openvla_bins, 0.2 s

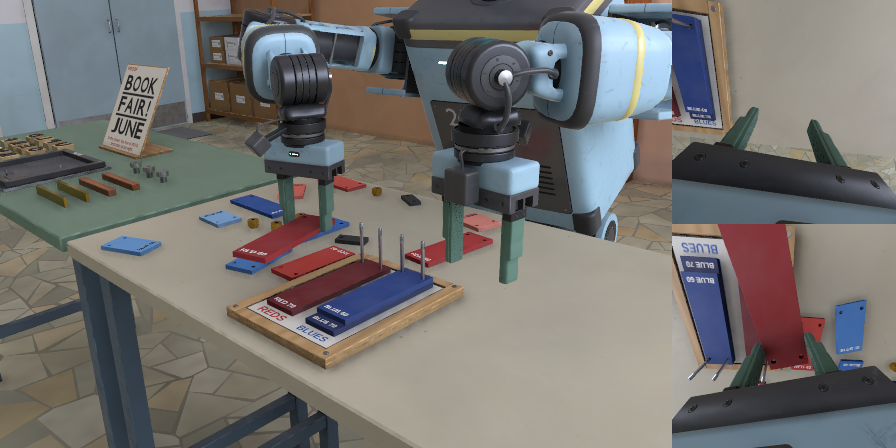R -43 -7 1000, 4 94 34, -86 -14 49, 55. L 163 41 750, 4 94 33, 61 24 -76, 69. Base. Camera 434, -5 -94 -33

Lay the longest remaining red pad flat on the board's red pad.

154 130 118 130 160 140 93 128 128 128 128 128 128 160 128 128 128
